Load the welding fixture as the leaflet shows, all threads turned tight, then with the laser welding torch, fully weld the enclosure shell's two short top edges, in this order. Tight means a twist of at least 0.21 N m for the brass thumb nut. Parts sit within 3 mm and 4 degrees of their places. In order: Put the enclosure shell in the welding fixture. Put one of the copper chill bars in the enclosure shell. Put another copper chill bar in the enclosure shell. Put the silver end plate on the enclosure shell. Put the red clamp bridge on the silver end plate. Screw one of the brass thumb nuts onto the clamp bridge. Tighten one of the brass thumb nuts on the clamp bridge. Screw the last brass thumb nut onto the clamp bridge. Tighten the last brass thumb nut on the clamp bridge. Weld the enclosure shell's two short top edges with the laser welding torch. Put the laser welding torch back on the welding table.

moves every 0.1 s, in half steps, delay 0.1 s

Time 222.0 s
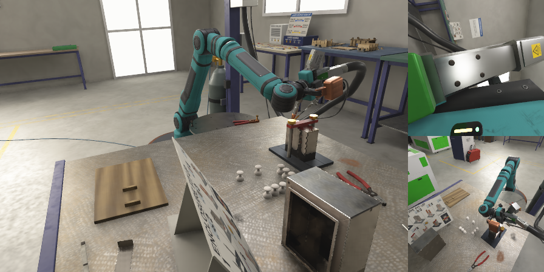C524 R621555520585477548476403496038

R505490503
hold
R505492503
hold
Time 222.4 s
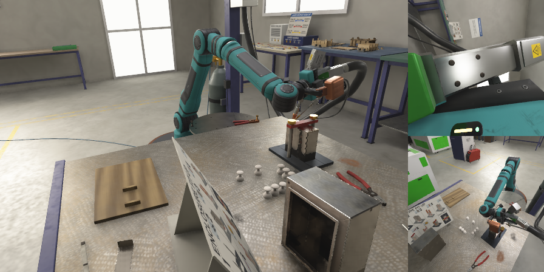C524 R622555521585476547475403496038

R505492503
hold
R505492503
hold
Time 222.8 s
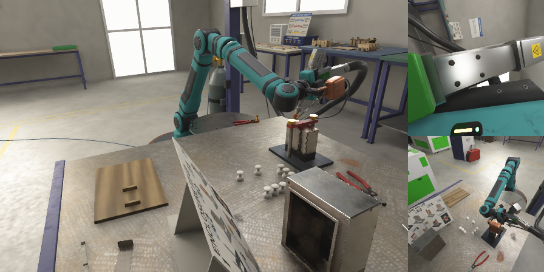C524 R623555521585476547476403495038

R505492503
hold
R504490505
R504490505
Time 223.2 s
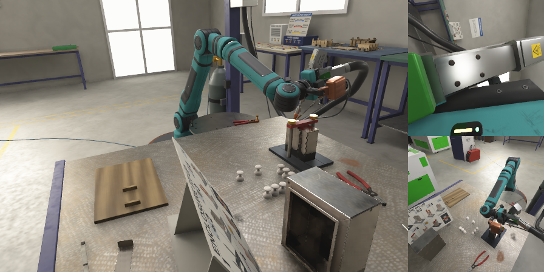C524 R624555521585477547476403495038

R505492503
R505492503
R505492503
hold
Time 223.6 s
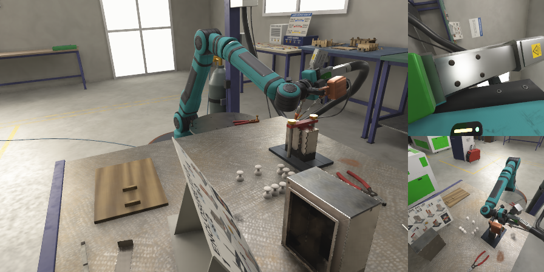C524 R625555522585477547476403495038

R505492503
hold
R505492503
hold
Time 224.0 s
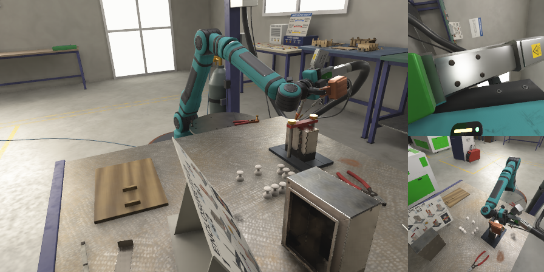C524 R626555522585477547476403495038

R505490503
R505490503
R505492503
R504492505
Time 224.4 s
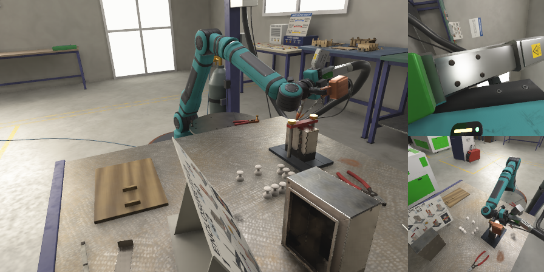C524 R627555522585476547476403496038

R504492505
R504492505
R505492503
hold
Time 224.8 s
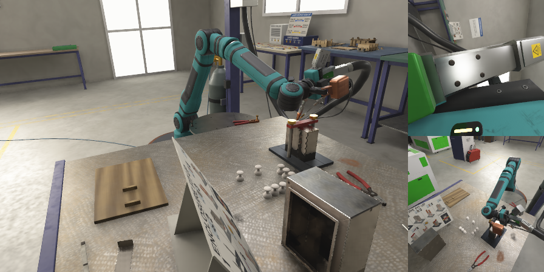C524 R628555523585477548476403496038

R501488502
R498486501
R497488500
R497494500
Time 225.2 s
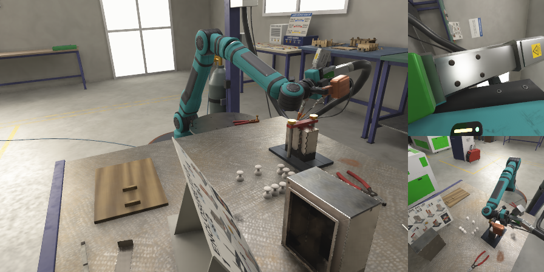C524 R628554523585476547475403496038

R497496500
hold
hold
R498490501
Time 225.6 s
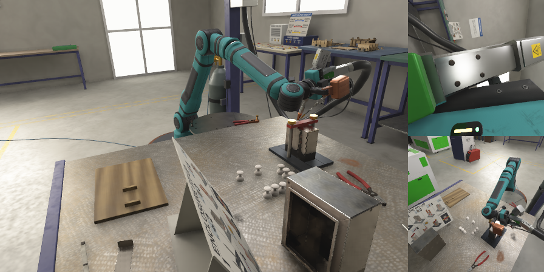C524 R628555523585476547475403496038

R498476501
R498460501
R497458503
hold
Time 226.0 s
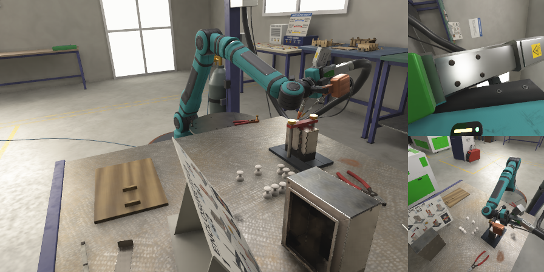C524 R628552523585476547475403495038

R497482500503504495500
hold
hold
hold
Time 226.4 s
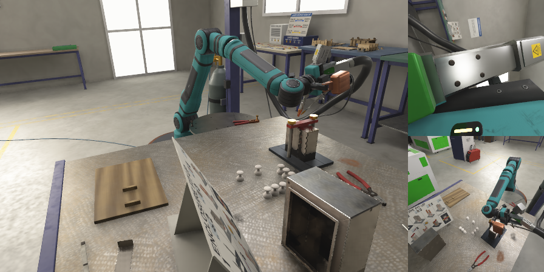C524 R628551523585476547475403496038

R489490499
R478492495
R466496489
R457500485
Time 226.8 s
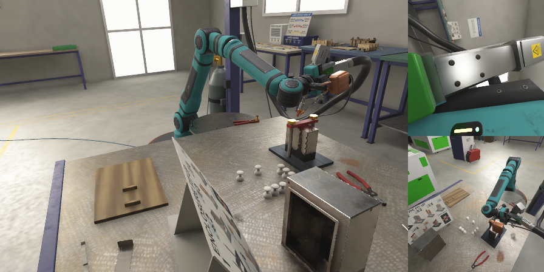C524 R626551522585476547475403496038

R457502485
R463504489
R472502491
R483500495
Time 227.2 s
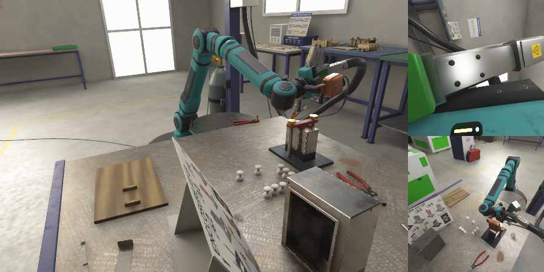C524 R620552520585475547475403496038

hold
hold
hold
R498492501
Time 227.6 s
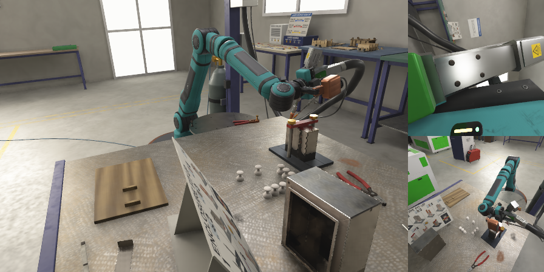C524 R619553520585476547475403496038

hold
hold
hold
hold
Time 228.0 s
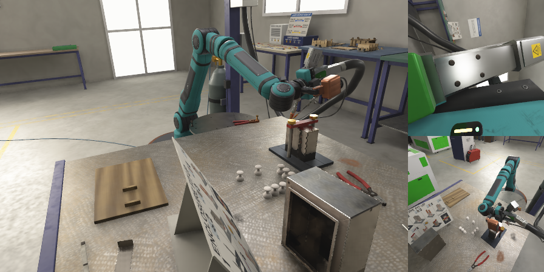C524 R619553520585476547475403496038

hold
hold
hold
hold
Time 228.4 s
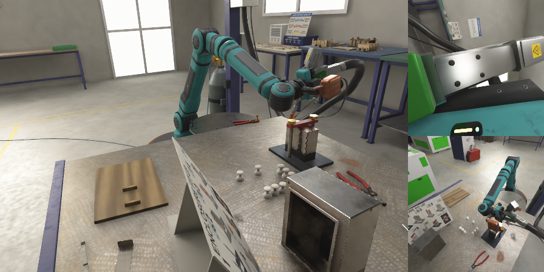C524 R619553520585476547475403496038

R497494500
R499496498
R499500498
R500500500
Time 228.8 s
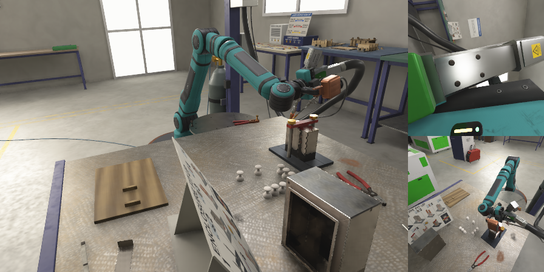C524 R619553519585476547475403496038

R500498503
R503496503
R503494503
R504492502
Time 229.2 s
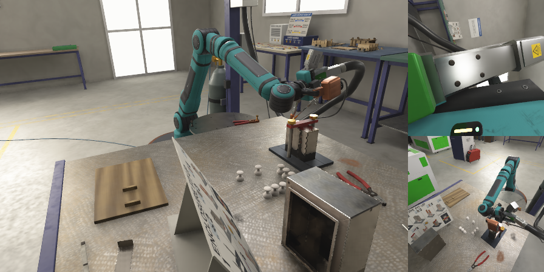C524 R619554520585476547475403496038

R504492502
R505492503
R504492505
R504492505
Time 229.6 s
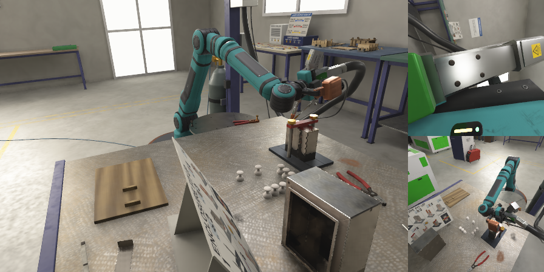C524 R620554520585476547475403496038

R504492505
R505492503
R505490503
R505490503
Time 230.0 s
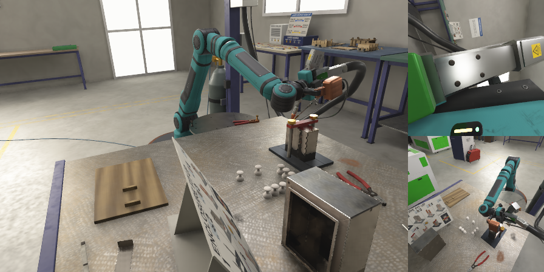C524 R621555520585476547476403496038

R504492505
R504492505
R504492505
R504492502
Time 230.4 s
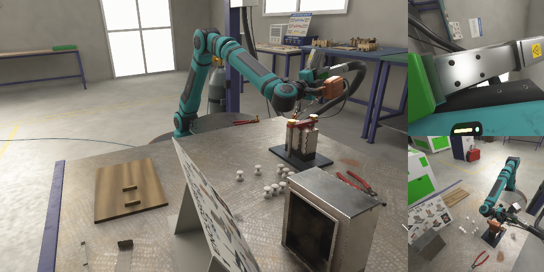C524 R622554521585476547475403496038

R504492502
R504492502
R504490505
R504492505
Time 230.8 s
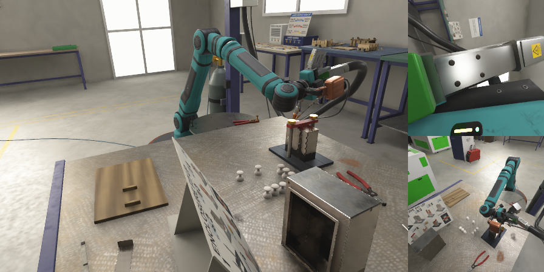C524 R623555521585476547476403496038

R504492505
R504492505
R505492503
hold
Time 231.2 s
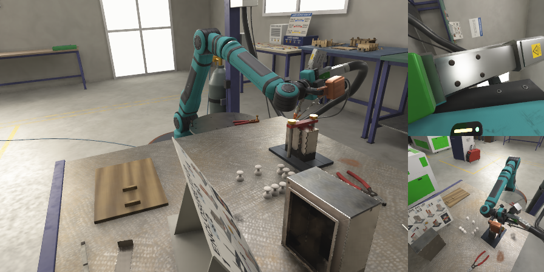C524 R624555522585477547476403496038

R505490503
hold
R504490505
R504492505
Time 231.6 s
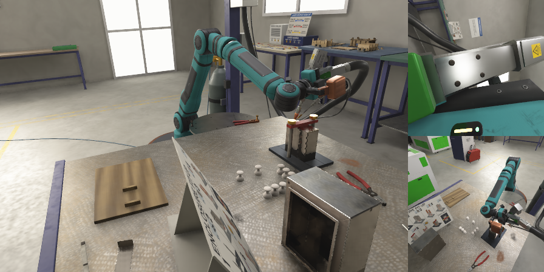C524 R625554522585476547475403496038

R504492505
R505492503
R505492503
hold
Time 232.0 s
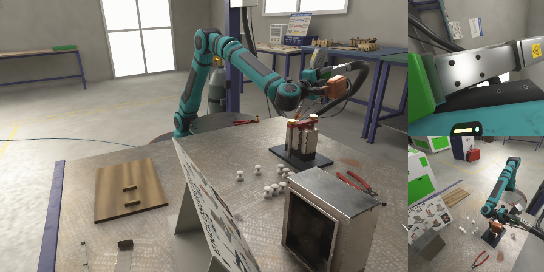C524 R626555522585476547476403496038

R505492503
hold
R505492503
R504492505
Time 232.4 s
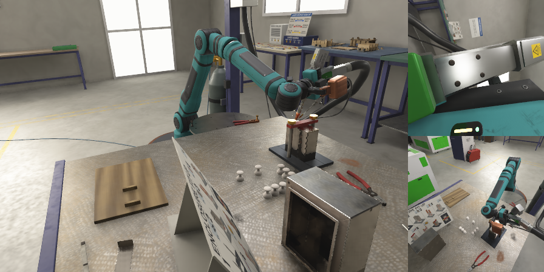C524 R627555523585476547476403496038

R504492505
R504492505
R505492503
R505492503
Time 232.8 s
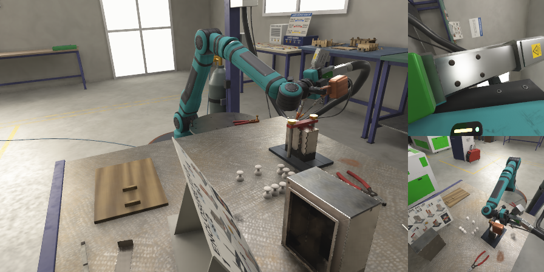C524 R627555523585477547476403496038

R501488502
R498484501
R496488501
R496494501
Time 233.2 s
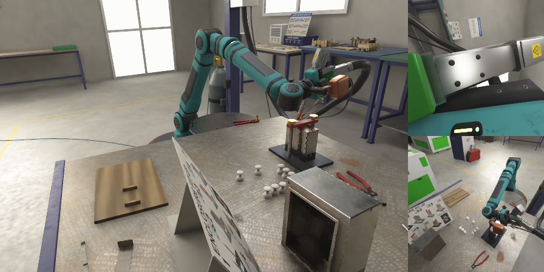C524 R628554523585476547475403496038

hold
R497496500
hold
R497490500
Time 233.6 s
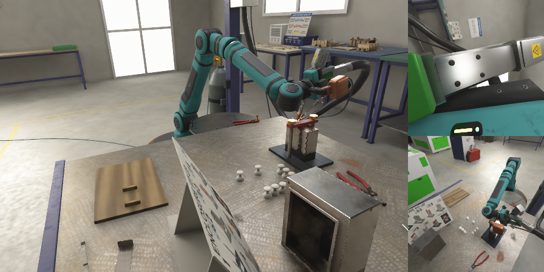C524 R628555523585476547475403495038

R497474500
R498460501
R498458501
hold
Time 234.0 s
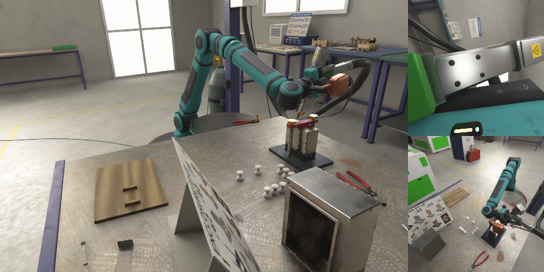C524 R628552523585476547475403496038

hold
hold
hold
hold
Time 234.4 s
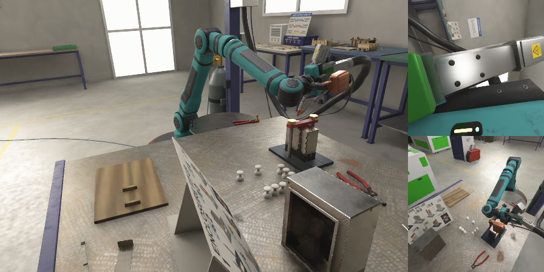C524 R628550523585476547475403496038

hold
hold
hold
hold
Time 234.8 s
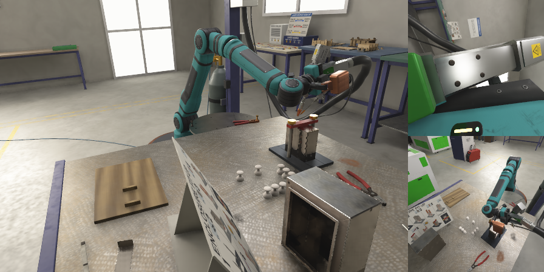C524 R628550523585476547475403496038

hold
hold
R498478501
R498462501
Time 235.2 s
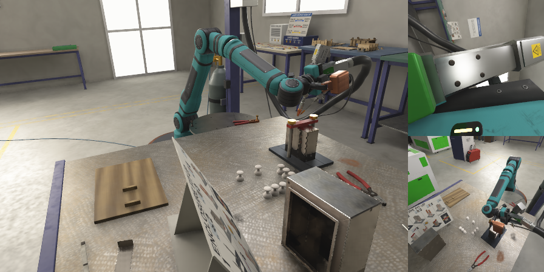C524 R628550523585476547475403496038

R498442501
R498428501
R498430501
R498440501
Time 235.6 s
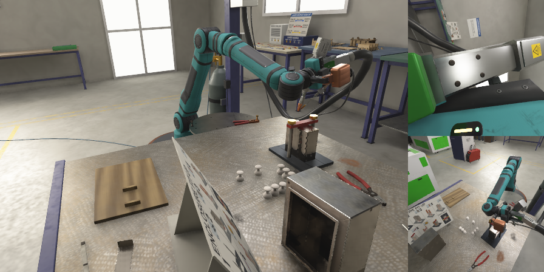C524 R628542523585476547475403496038

R498458501
hold
hold
hold
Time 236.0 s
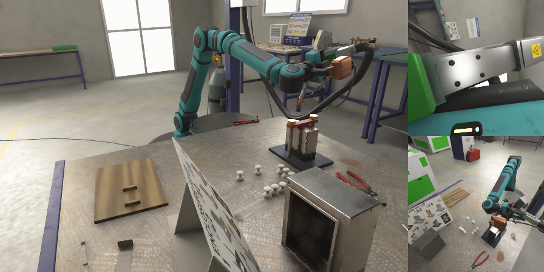C524 R628538523585476547475403496038

hold
hold
hold
hold
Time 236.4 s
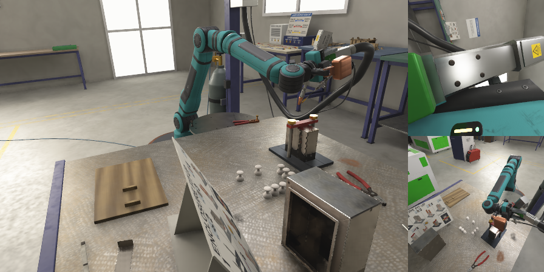C524 R628538523585476547475403496038

hold
hold
hold
hold
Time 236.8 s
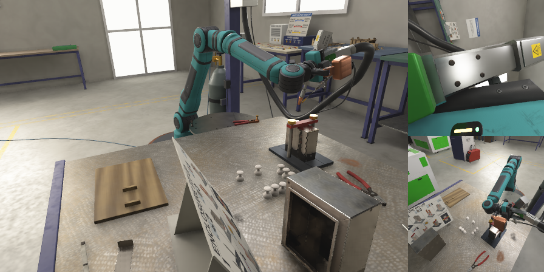C524 R628538523585476547475403496038

hold
R493506498
R489522496
R484542493
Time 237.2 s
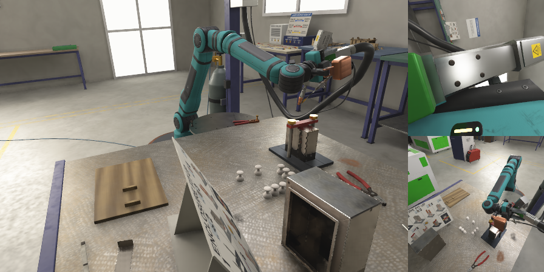C524 R627539523585476547475403496038

R484556493
R485556494
R489552496
R493538498
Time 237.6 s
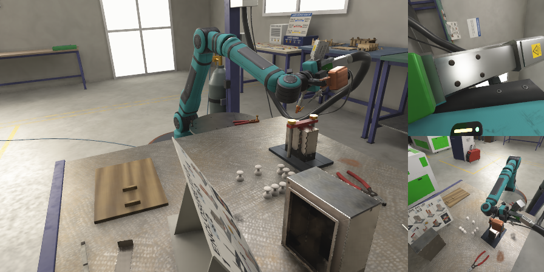C524 R625548522585475547474403496038

R494524499
hold
hold
R498494501
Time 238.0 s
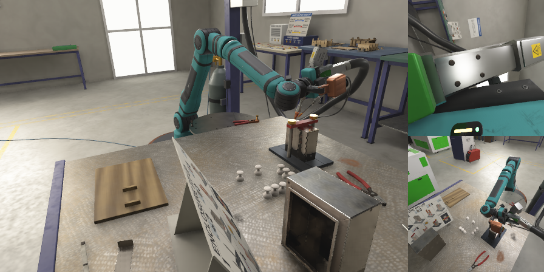C524 R625553522585475547475403496038

hold
hold
hold
hold
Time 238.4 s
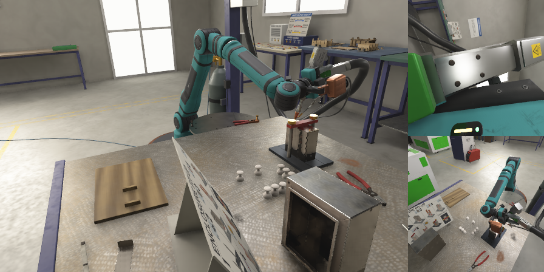C524 R625553522585476547475403496038

hold
hold
hold
hold
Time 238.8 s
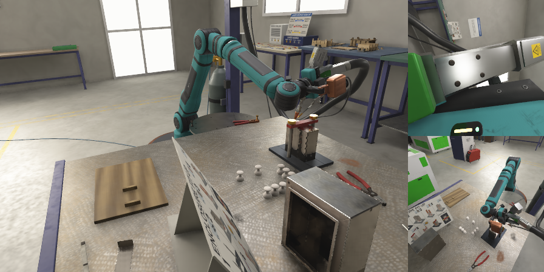C524 R625553522585476547475403496038

hold
hold
R498494501
R498496501
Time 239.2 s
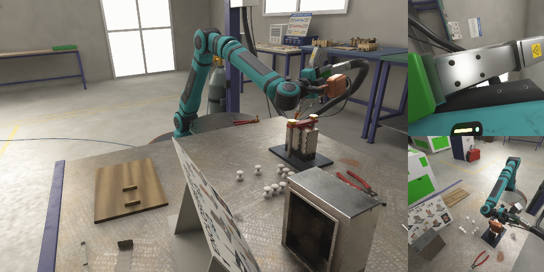C524 R625553522585476547475403496038

R498500501
R498500501
hold
R501496502
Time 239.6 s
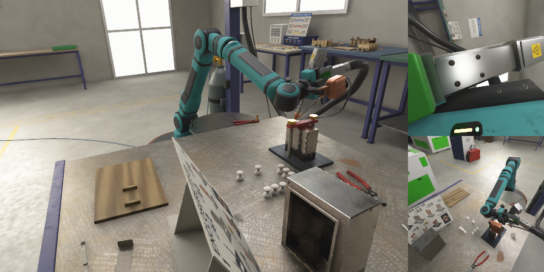C524 R625554522585476547475403496038

R503492503
R505492503
R505492503
R505492503
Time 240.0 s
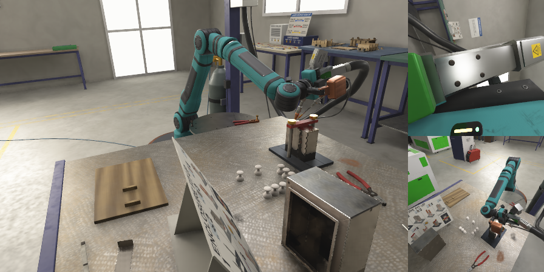C524 R625554522585476547475403496038

hold
R504492505
R504492505
R504492505
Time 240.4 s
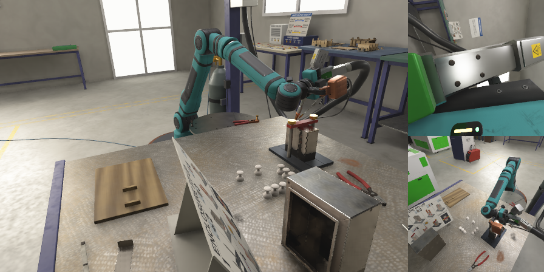C524 R626554522585476547475403496038

R505492503
hold
R504492502
R504492505
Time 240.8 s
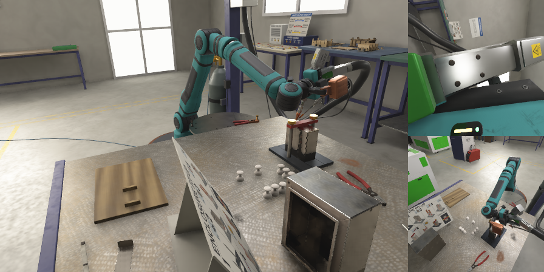C524 R627555523585477547476403496038

R505492503
hold
R501488502
R498484501
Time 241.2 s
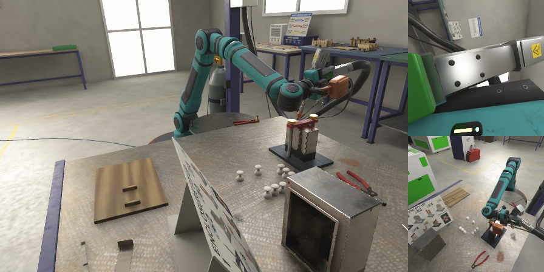C524 R628555523585476547475403495038

R496488501
R496494501
hold
hold
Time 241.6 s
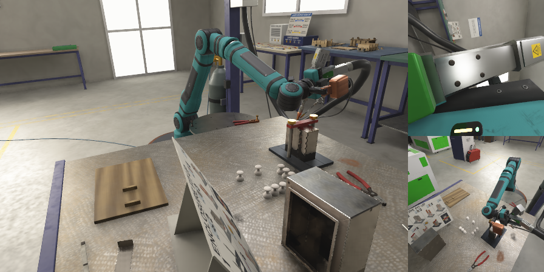C524 R628554523585476547475403496038

hold
R498490501
R498476501
R498460501
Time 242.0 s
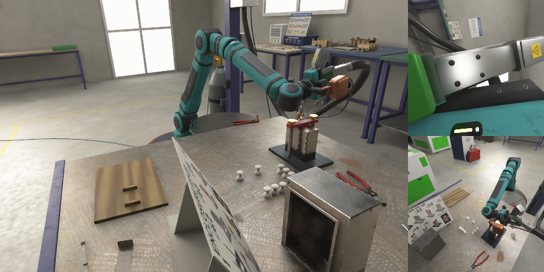C524 R628555523585476547475403496038

R498458501
hold
hold
hold
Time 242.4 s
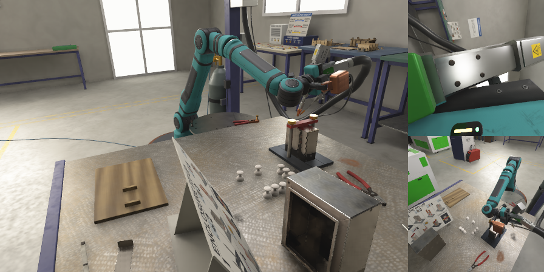C524 R628550523585476547475403496038

hold
hold
hold
hold
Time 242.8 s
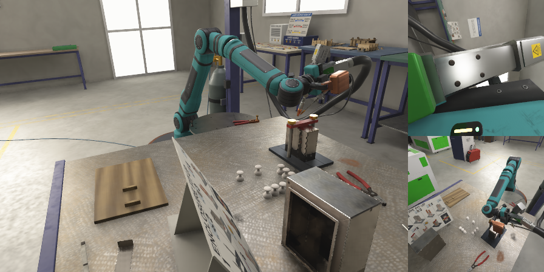C524 R628550523585476547475403496038

hold
hold
hold
hold
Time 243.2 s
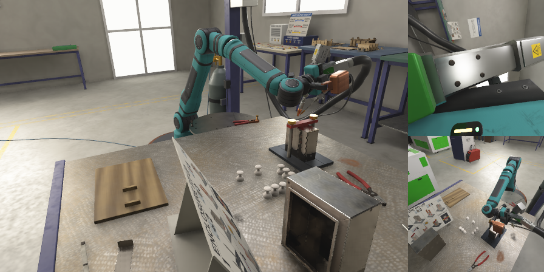C524 R628550523585476547475403496038

R498478501
R498464501
R498450501
R498444501
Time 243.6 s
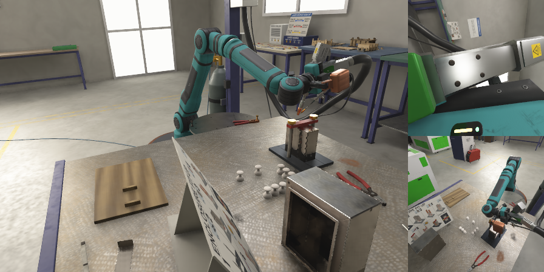C524 R628548523585476547475403496038

R498450501
R497460500
R497472500
hold
